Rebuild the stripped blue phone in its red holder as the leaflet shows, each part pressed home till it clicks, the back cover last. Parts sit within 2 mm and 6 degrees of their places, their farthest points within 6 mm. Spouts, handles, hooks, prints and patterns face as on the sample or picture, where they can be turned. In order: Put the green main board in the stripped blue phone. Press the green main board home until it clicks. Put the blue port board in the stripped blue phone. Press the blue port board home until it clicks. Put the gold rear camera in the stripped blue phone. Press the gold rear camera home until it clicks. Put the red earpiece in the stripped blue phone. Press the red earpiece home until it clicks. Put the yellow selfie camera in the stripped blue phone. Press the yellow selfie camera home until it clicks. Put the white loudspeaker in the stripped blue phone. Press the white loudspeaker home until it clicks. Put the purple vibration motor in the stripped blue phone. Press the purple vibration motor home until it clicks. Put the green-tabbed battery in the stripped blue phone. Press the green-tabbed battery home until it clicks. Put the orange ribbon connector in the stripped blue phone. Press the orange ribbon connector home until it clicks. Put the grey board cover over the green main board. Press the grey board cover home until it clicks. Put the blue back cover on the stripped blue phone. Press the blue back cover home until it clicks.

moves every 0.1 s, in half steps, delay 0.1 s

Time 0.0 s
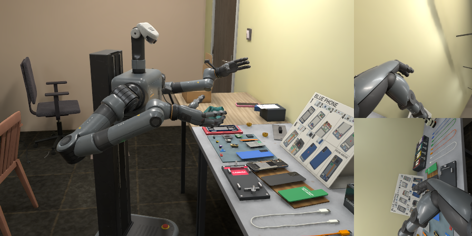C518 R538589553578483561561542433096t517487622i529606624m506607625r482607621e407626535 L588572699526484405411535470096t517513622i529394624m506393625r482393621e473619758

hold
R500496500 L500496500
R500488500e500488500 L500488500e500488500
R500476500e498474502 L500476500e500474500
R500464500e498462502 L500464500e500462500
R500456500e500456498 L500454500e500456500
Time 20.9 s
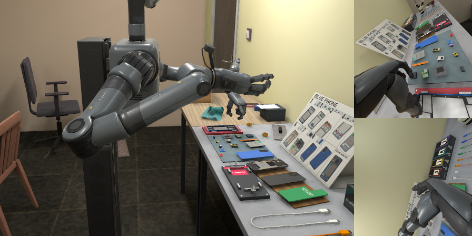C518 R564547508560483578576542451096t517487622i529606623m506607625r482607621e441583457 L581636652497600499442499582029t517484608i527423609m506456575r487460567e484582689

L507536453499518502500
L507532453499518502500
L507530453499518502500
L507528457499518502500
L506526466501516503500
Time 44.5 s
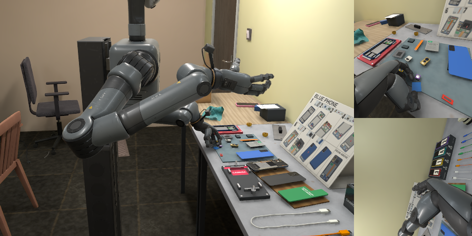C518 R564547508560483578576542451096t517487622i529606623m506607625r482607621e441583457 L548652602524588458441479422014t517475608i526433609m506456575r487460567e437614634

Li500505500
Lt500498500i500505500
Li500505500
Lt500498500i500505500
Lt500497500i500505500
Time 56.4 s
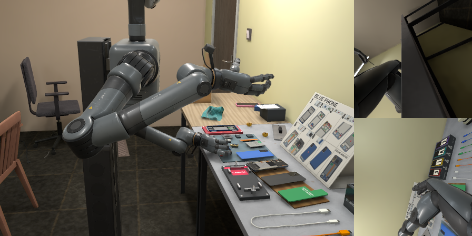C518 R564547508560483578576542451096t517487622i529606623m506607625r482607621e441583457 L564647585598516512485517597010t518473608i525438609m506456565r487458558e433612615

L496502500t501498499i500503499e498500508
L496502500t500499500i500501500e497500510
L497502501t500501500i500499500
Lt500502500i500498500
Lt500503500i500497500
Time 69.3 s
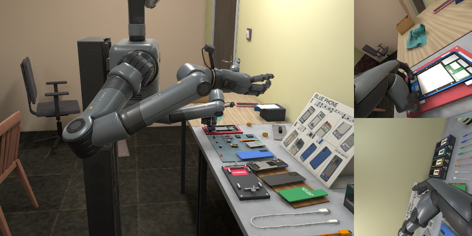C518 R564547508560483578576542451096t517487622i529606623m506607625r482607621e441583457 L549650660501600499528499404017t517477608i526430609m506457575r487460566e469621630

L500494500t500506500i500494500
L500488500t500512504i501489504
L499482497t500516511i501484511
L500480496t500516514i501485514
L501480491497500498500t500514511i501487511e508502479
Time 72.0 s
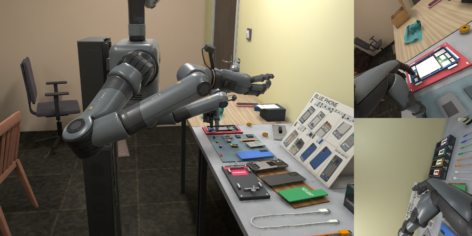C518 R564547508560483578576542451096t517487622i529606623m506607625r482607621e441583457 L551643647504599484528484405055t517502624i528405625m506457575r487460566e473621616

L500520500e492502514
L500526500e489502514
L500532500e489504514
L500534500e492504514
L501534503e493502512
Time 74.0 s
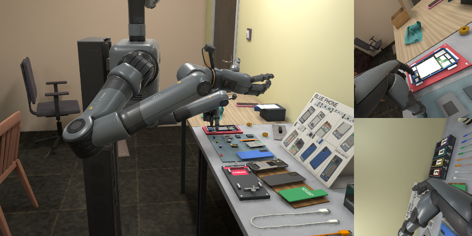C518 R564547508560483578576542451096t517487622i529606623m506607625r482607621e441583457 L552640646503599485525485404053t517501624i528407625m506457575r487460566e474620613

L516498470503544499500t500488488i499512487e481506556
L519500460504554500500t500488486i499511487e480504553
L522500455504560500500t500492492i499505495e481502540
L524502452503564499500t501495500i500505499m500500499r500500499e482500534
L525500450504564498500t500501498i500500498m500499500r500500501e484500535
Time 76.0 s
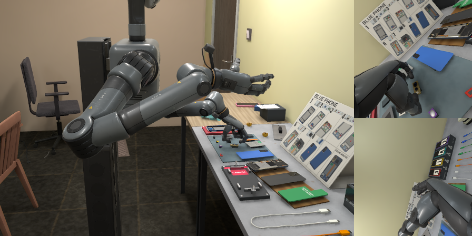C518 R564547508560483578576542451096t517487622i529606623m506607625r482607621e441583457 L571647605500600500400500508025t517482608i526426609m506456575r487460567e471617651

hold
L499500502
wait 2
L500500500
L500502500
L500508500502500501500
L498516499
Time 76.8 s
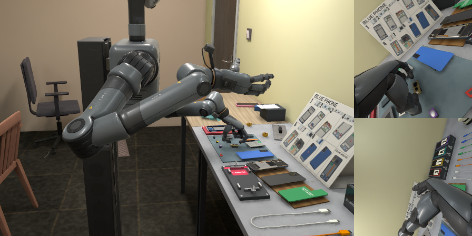C518 R564547508560483578576542451096t517487622i529606623m506607625r482607621e441583457 L572648606500600500400500509025t517482608i526426609m506456575r487460567e471617651

L498514499503500499500
L499510502
hold
L500502500
Lt500497500i500503500
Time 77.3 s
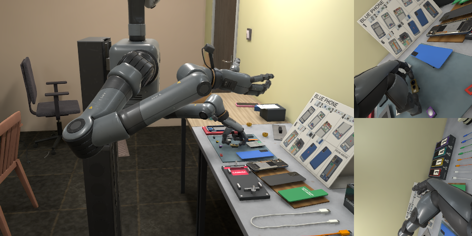C518 R564547508560483578576542451096t517487622i529606623m506607625r482607621e441583457 L571650606500600501400500509025t517482608i526426609m506456575r487460567e470617651

Lt500495500i500505500
hold
Lt500497500i500505500
Lt500501500i500502500
Li500502499m500500499r500500499
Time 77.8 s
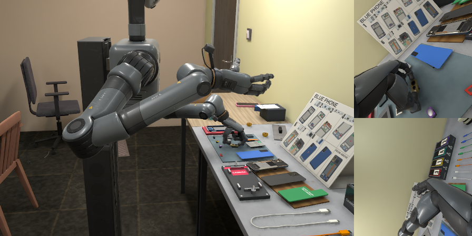C518 R564547508560483578576542451096t517487622i529606623m506607625r482607621e441583457 L571650606500600501400500509018t517478608i526431609m506456575r487460567e470617651

Lt500498499i500503498m500500497r500500497
hold
Lt501496499i500503499m500500497r500500497
Li500504499m500500497r500500497
Lm500500497r500500497
L500500500t500497499m500500497r500500497
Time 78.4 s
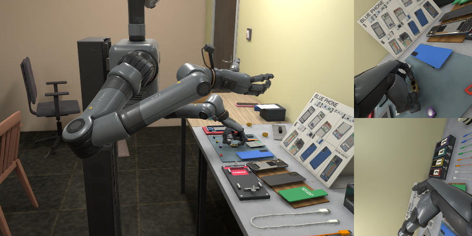C518 R564547508560483578576542451096t517487622i529606623m506607625r482607621e441583457 L571650606500600501400500509018t517478608i526431609m506456570r487460562e470617651

L500492500m500500497r500500497
L501484503
L503474511m500500497r500499498
L503472523500496500500
L503474546498492499500e496492523
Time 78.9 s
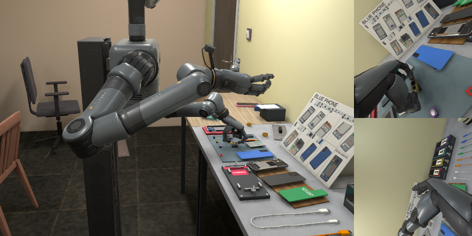C518 R564547508560483578576542451096t517487622i529606623m506607625r482607621e441583457 L572646607500600501400500508018t517477608i526431609m506456566r487459558e471616652

L504476568498490499500e487488530
L510482585499488497500
L511488595499486497500
L509494598499484497500
L510496597500484496500
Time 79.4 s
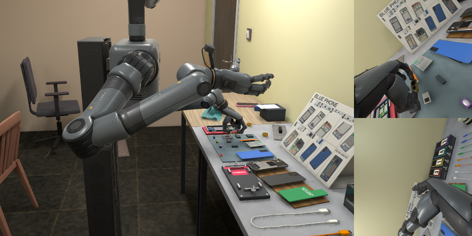C518 R564547508560483578576542451096t517487622i529606623m506607625r482607621e441583457 L574641628502600500400502497018t517477608i526431609m506456565r487459558e466613660

L509502598502486497500
L509508598500486496500
L510512601499484497500
L509514598499484497500
L509516587502486497500
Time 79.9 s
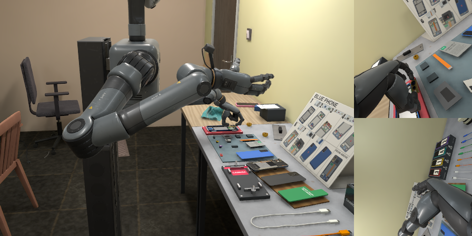C518 R564547508560483578576542451096t517487622i529606623m506607625r482607621e441583457 L577643655505600500402505483018t517477608i526431609m506456565r487459558e462610664

L507516574502488497500
L504514551501492498500
L502514532501496498500
L501508514
L501504503500498500500
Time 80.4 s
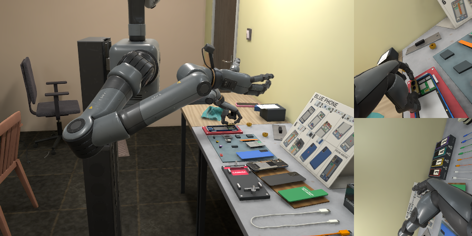C518 R564547508560483578576542451096t517487622i529606623m506607625r482607621e441583457 L578647670507600501403507475018t517477608i526431609m506456565r487459558e462609666

hold
hold
hold
L498506499498498499500
L498512499498494499500
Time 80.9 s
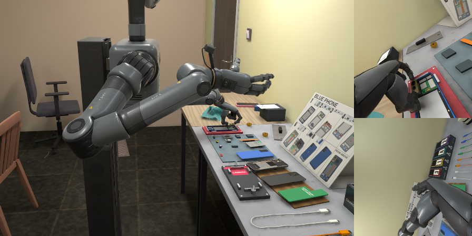C518 R564547508560483578576542451096t517487622i529606623m506607625r482607621e441583457 L578648670507600500404507474018t517477608i526431609m506456565r487459558e462609665

L500512500
L501508498
L500504500
hold
hold
hold
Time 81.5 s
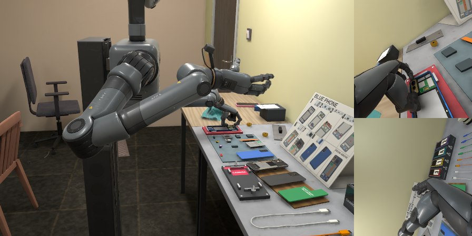C518 R564547508560483578576542451096t517487622i529606623m506607625r482607621e441583457 L578650670507600500404507472018t517477608i526431609m506456565r487459558e462610664

hold
Lt501499499i500502499
Lt500500501i500501500
Lt500501500i500499500
Lt500502500i500498500
Lt500503500i501497500
Lt500504500i500496500
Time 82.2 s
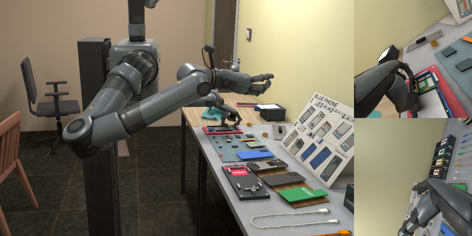C518 R564547508560483578576542451096t517487622i529606623m506607625r482607621e441583457 L578650670507600500404507472020t517479608i526429609m506456565r487459558e462610664

Lt500505500i501496500
hold
Lt500503500
hold
Lt500499500m500500504r500501503
Lm500500506r500501505
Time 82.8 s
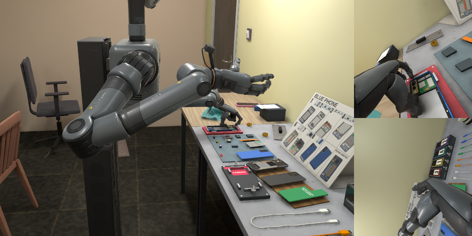C518 R564547508560483578576542451096t517487622i529606623m506607625r482607621e441583457 L578650670507600500404507472027t517484608i527425609m506456565r487459558e462610664

L500498500m500500506r500501506
Lm500500505r500500505
L500494500t500505504i501494504
L500488500t500511511i501488511m500500503r500500502
L498482499t500514514i501488514
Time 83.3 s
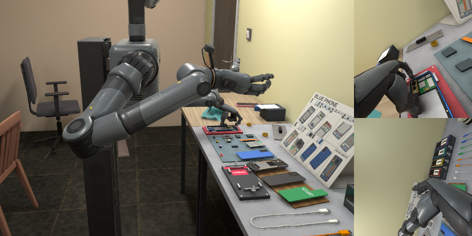C518 R564547508560483578576542451096t517487622i529606623m506607625r482607621e441583457 L578649670507600500404507472030t517485610i527422612m506456573r487460566e462610664

L494478499499500502500t500513511i501489511r500500501
L487480499498500508500t500508505
L479480497497500512500i500495502
L473480495495500516500t500502500i500497500e498486520
L470480496495500516500t500502500
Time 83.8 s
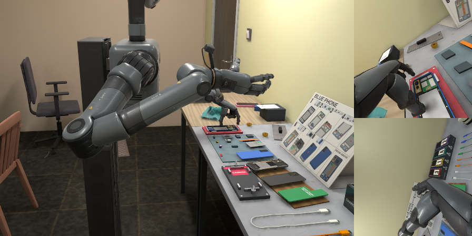C518 R564547508560483578576542451096t517487622i529606623m506607625r482607621e441583457 L574643669501600499404500472053t517500623i528406625m506456575r487460567e461608667

L470484496497500517500
L471492494497500517500
L476498497496500514500
L482502499497500510500
L491500499499500506500
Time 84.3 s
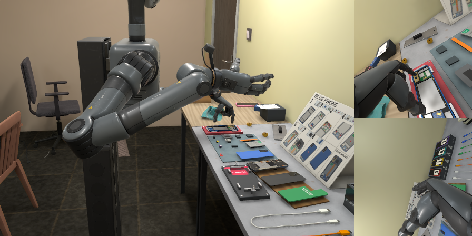C518 R564547508560483578576542451096t517487622i529606623m506607625r482607621e441583457 L566641668487599495405486472055t517502623i528405625m506456575r487460567e461606670

hold
hold
hold
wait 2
L498508499
L498514496
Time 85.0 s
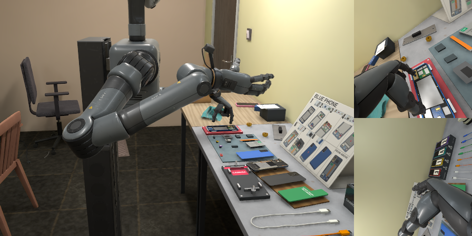C518 R564547508560483578576542451096t517487622i529606623m506607625r482607621e441583457 L565641668485599495405484472055t517502623i528405625m506456575r487460567e461606670

L499514497502500501500
L500512500
L500516500
L498522499
L497530498
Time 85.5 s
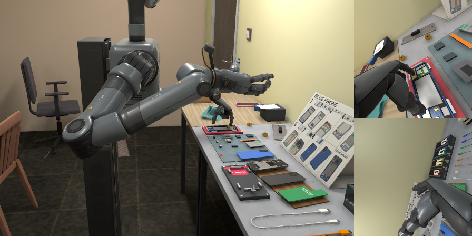C518 R564547508560483578576542451096t517487622i529606623m506607625r482607621e441583457 L566644668486599496405486472055t517502623i528406625m506456575r487460567e460606669

L497536501
L497538501
L497538501i500498500
L497538501
L497536501i500497500
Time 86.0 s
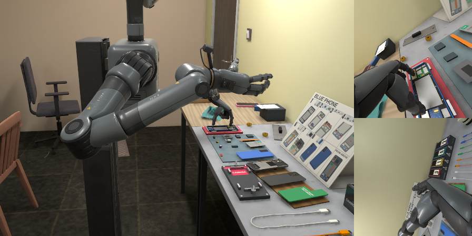C518 R563547508560483578576542451096t517487622i529606623m506607625r482607621e441583457 L566644668491600497405490472054t517502623i528407625m506456575r487460567e459607668

L496522500i500496500
L496508500
L500496500i500497500
L502484501
L500472500
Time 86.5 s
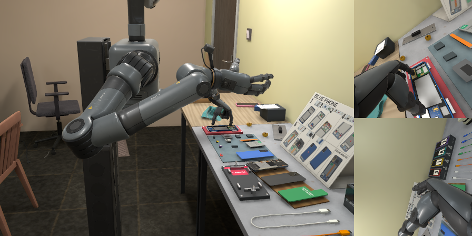C518 R564547508560483578576542451096t517487622i529606623m506607625r482607621e441583457 L565644668486599496405486472056t517502623i528404625m506456575r487460567e460606669

L498470499i500501500
L498480499i500502500
hold
hold
hold
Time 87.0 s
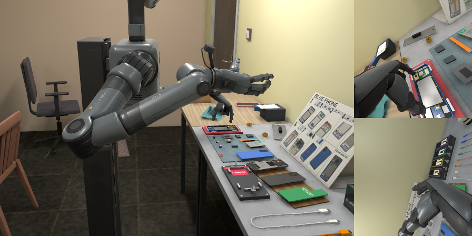C518 R564547508560483578576542451096t517487622i529606623m506607625r482607621e441583457 L565639668485599496405484472055t517502623i528405625m506456575r487460567e462605670

hold
hold
L500500493t500494499i499505500
L499500483t500490494i499511492
L494500466499500497500t500487487i499511490
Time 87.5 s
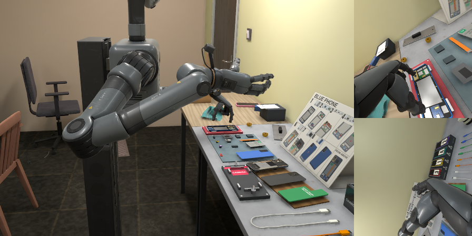C518 R564547508560483578576542451096t517487622i529606623m506607625r482607621e441583457 L565639666485599496405484472046t517496622i527412624m506456575r487460567e462606670

L492500451t500488486i499511485
L489500440502500497500t500490490i499510490
L491500434502500497500t500490495i499511494
L491502429499500497500t500490499i499510499
L489500428499502497500t500488500i499511500
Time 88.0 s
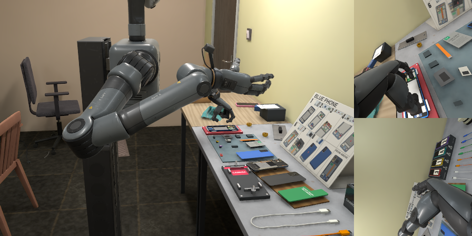C518 R564547508560483578576542451096t517487622i529606623m506607625r482607621e441583457 L563639650488599496405487472019t517479608i526430609m506456575r487460567e460609665

L489500428500502496500t500491500i499505500
L489502428i499505500
L489502428502500497500t501502499i500502499e506510485
L491502429502500497500t501499497i499510496m500500498r500500498
L490502431t500502500i500502500m500500501r500500501
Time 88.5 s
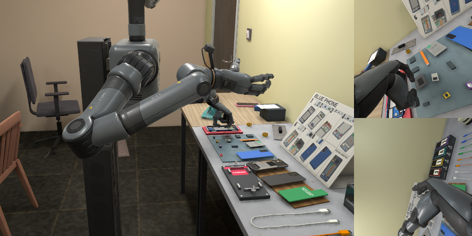C518 R564547508560483578576542451096t517487622i529606623m506607625r482607621e441583457 L560639630491600498404491472007t518471607i525439608m506456574r487460566e461612660

L489504428499502497500t500498500m500500501r500500501
L489506428500502496500t500495499i500503499m500500499r500500499
L489506428500500496500t500499501i500498501m500500499r500500499
L489510428499500497500t499499501i500498501m500500501r500500501
L490512431499500497500m500500501r500500501
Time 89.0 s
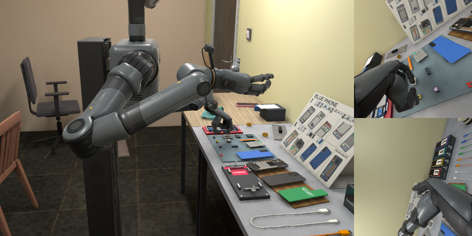C518 R564547508560483578576542451096t517487622i529606623m506607625r482607621e441583457 L557641611495600498404494472004t518469607i525440609m506456574r487460566e463616652

L490514431500502496500
L489516428
L489518428499500497500e515510471
L490520431500500496500
L490522438
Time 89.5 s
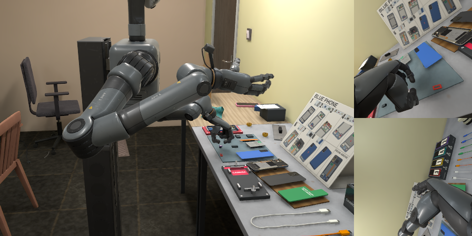C518 R564547508560483578576542451096t517487622i529606623m506607625r482607621e441583457 L554645592498600499404498473005t517468608i525439609m506456575r487460567e466619644

L491520445501500498500
L495518462
L497516477
L499508490498502499500
hold
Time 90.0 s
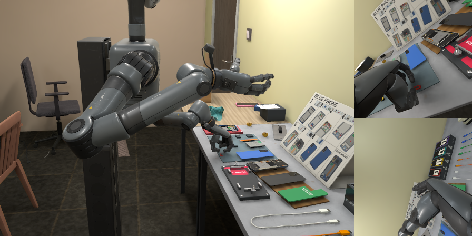C518 R564547508560483578576542451096t517487622i529606623m506607625r482607621e441583457 L553649583500600499404499473005t517468608i525439609m506456575r487460567e467620639

hold
hold
hold
L497506501
L497512501
L499512502
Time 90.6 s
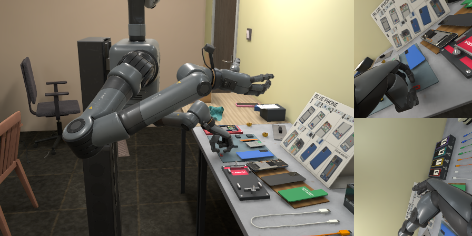C518 R564547508560483578576542451096t517487622i529606623m506607625r482607621e441583457 L553650583500600499404499474005t517468608i525439609m506456575r487460567e467620639

L500510500
L500510500
L500508500
L500504500
hold
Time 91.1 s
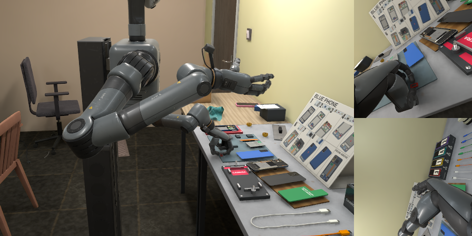C518 R564547508560483578576542451096t517487622i529606623m506607625r482607621e441583457 L553653583500600499404499474005t517468608i525439609m506456575r487460567e466620640

Lt501496500i500503500
Lt500494500i499505500
hold
Lt500500499i499505500
Li500505500
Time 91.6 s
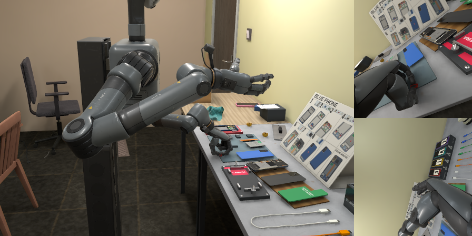C518 R564547508560483578576542451096t517487622i529606623m506607625r482607621e441583457 L552653583500600499404499474000t517466608i525444609m506456575r487460567e466620640

L503502502i500505500
Lt501497499i500501499m500500499
Lt501494498i500501498m500500497r500500497
hold
Lt501493498i500503498m500500497r500500497
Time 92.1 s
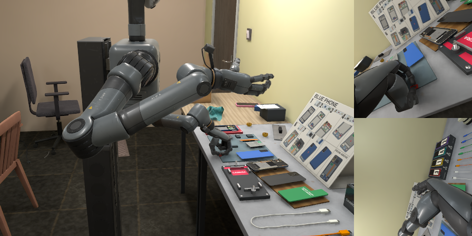C518 R564547508560483578576542451096t517487622i529606623m506607625r482607621e441583457 L552653583500600499404499474000t517467608i525446609m506456573r487460565e466620640

Lt501494498m500500497r500500497
Lm500500497r500500497
Lt501495498m500500497r500500497
L502500501m500500497r500500497
L502492501
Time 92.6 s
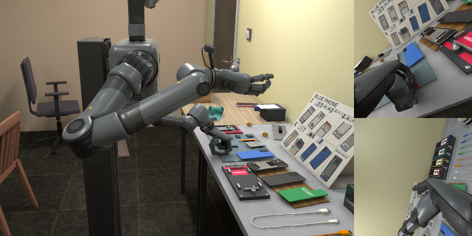C518 R564547508560483578576542451096t517487622i529606623m506607625r482607621e441583457 L552653583500600499404499474000t517466608i525446609m506456568r487460560e466620640

L502482504m500500497r500499498
L504474509500498500500
L507470520
L514468543501498498500e505494524
L522472564502496497500
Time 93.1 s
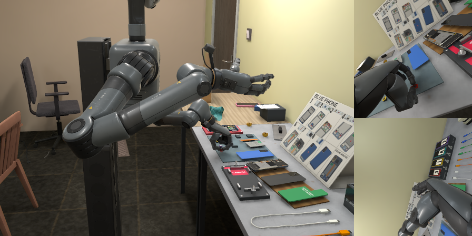C518 R564547508560483578576542451096t517487622i529606623m506607625r482607621e441583457 L554646588500600499404500472000t517466608i525446609m506456565r487459558e467620642

L529476580500496496500
L532480591500496496500
L532484594500494496500
L532490594500494496500e489484545
L532494594501496494500e491482546
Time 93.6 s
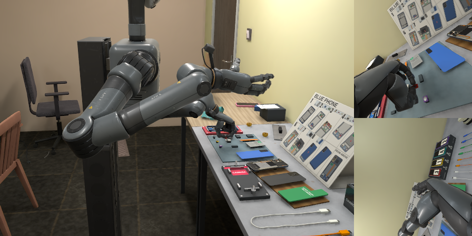C518 R564547508560483578576542451096t517487622i529606623m506607625r482607621e441583457 L563641612504600500405504468000t517466608i525446609m506456565r487459558e465616652

L533496597501496494500e490482540
L531500596500494496500e491482534
L532502594500494496500
L532506594501494494500
L532510594501494494500
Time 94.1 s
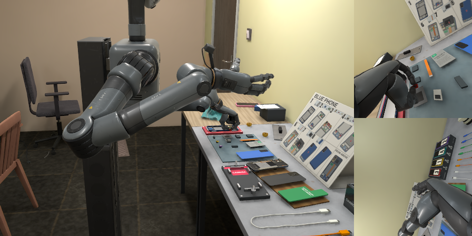C518 R564547508560483578576542451096t517487622i529606623m506607625r482607621e441583457 L572642638509600500407508464000t517466608i525446609m506456565r487459558e463611662

L532512594500496496500
L532514591500496496500
L530514583501494494500e506486522
L524516573
L517516550502498497500
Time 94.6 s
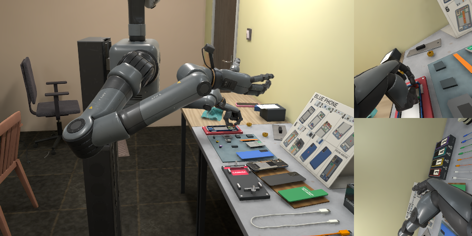C518 R564547508560483578576542451096t517487622i529606623m506607625r482607621e441583457 L580646661512599501409512460000t517466608i525446609m506456565r487459558e464607668

L510512529501498498500
L504508512
hold
hold
hold
hold
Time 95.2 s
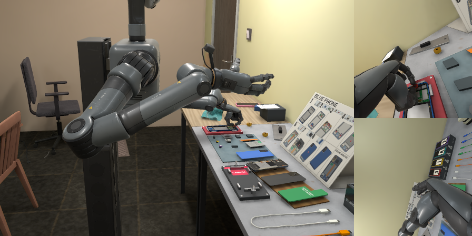C518 R564547508560483578576542451096t517487622i529606623m506607625r482607621e441583457 L582647665513599502409513459000t517466608i525446609m506456565r487459558e464607668

L503500499501512503500
L505502499503522507500
L503506499502516504500
L500510500
L500510500
